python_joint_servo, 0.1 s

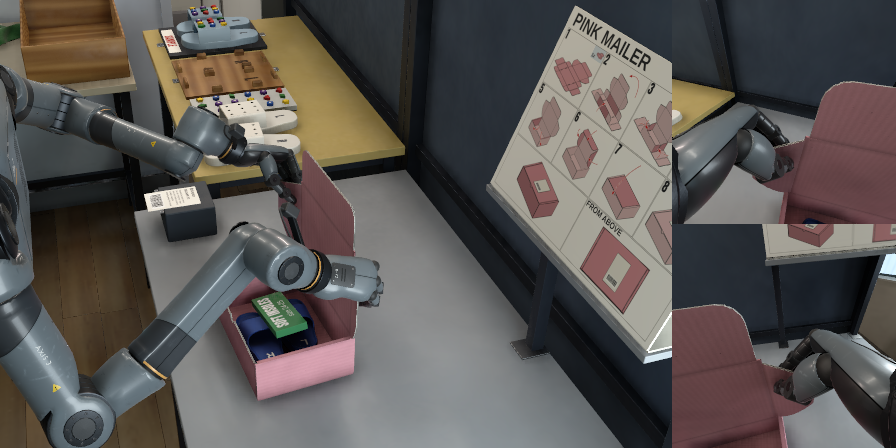R joints 11 14 -11 116 14 -70 60, 615 -156 217, 27 59 -76, 91 -41 1, 0, tips 16 37 124, 24 50 125, 6 53 124, -13 55 122. L joints 24 57 -44 123 13 -60 115, 595 138 218, 35 -55 -76, -84 -54 0, 0, tips 16 -36 123, 24 -50 124, 6 -53 125, -13 -56 122. Torso joints 719. Base. Camera 227 -1181 1053, 27 79 -55, 95 -32 1
right.servo_j([0.189, 0.251, -0.189, 2.022, 0.248, -1.214, 1.044])
right.gripper.move(0.000)
right.move_thumb(0.016, 0.037, 0.124)
right.move_index(0.024, 0.050, 0.125)
right.move_middle(0.006, 0.053, 0.124)
right.move_ring(-0.013, 0.055, 0.122)
left.servo_j([0.410, 0.997, -0.761, 2.144, 0.228, -1.051, 2.012])
left.gripper.move(0.000)
left.move_thumb(0.016, -0.036, 0.123)
left.move_index(0.024, -0.050, 0.124)
left.move_middle(0.006, -0.053, 0.125)
left.move_ring(-0.013, -0.056, 0.122)
torso.move(0.719)
base.move(0.000, 0.000, 0.000)

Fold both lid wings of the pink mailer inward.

right.servo_j([0.152, 0.211, -0.312, 2.041, -0.086, -1.250, 1.358])
right.move_thumb(0.019, 0.054, 0.118)
right.move_index(0.023, 0.041, 0.121)
right.move_middle(0.006, 0.051, 0.122)
right.move_ring(-0.013, 0.051, 0.120)
left.servo_j([0.425, 0.853, -0.814, 2.145, 0.031, -1.335, 2.199])
left.move_thumb(0.019, -0.050, 0.118)
left.move_index(0.023, -0.045, 0.121)
left.move_middle(0.006, -0.047, 0.122)
left.move_ring(-0.013, -0.051, 0.119)
